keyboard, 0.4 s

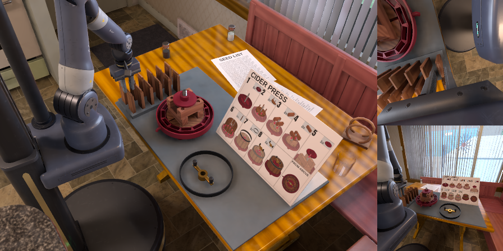R -250 955 1096, 0 100 -1, -82 0 -57, 22. Base. Camera 1862, 0 73 68, 100 0 0

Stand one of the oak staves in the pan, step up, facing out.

> f18
